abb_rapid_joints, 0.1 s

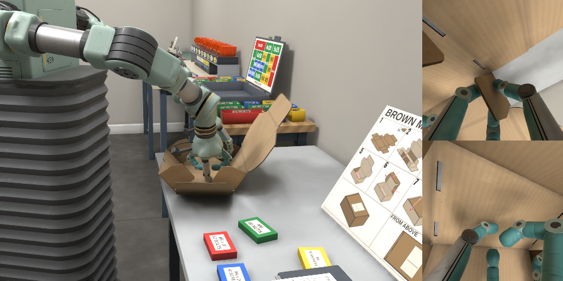R joints 86 9 -122 77 112 -51 -12, 531 13 14, 4 25 -97, -1 97 25, 11, tips 0 2 144, 17 10 108, -16 10 108. L joints 61 32 -85 105 63 -98 20, 560 151 41, 52 8 -85, -10 99 3, 0, tips 0 9 146, 0 -4 144, -9 -3 145. Torso joints 364. Base. Camera 704 -1127 478, -14 95 -29, 99 15 2
T_ROB_R: MoveAbsJ [86.3,9.4,-121.6,77.0,112.0,-51.1,-12.2], vmax, fine, tool0;
T_ROB_R: g_MoveTo 11.2;
T_ROB_R: Set_thumb [0.0,2.5,144.4];
T_ROB_R: Set_index [16.9,9.7,108.1];
T_ROB_R: Set_middle [-16.2,9.7,107.9];
T_ROB_L: MoveAbsJ [61.4,32.4,-84.9,104.5,62.5,-97.9,20.5], vmax, fine, tool0;
T_ROB_L: g_MoveTo 0.0;
T_ROB_L: Set_thumb [0.0,8.7,145.7];
T_ROB_L: Set_index [0.2,-4.3,143.7];
T_ROB_L: Set_middle [-8.9,-3.0,145.5];
Set_torso [364.1];
Set_base [0.0,0.0,0.0];

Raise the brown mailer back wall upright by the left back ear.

T_ROB_R: MoveAbsJ [84.6,8.5,-122.4,75.1,111.4,-51.0,-12.6], vmax, fine, tool0;
T_ROB_R: g_MoveTo 32.6;
T_ROB_R: Set_thumb [0.0,-33.5,156.4];
T_ROB_R: Set_index [16.9,9.8,108.0];
T_ROB_R: Set_middle [-16.3,9.8,107.8];
T_ROB_L: MoveAbsJ [60.0,31.9,-85.6,105.2,63.4,-100.7,25.3], vmax, fine, tool0;
T_ROB_L: g_MoveTo 32.9;
T_ROB_L: Set_thumb [0.0,-17.9,127.9];
T_ROB_L: Set_index [-24.8,13.8,117.3];
T_ROB_L: Set_middle [24.1,13.9,117.1];
Set_torso [363.3];
Set_base [0.1,0.0,0.0];
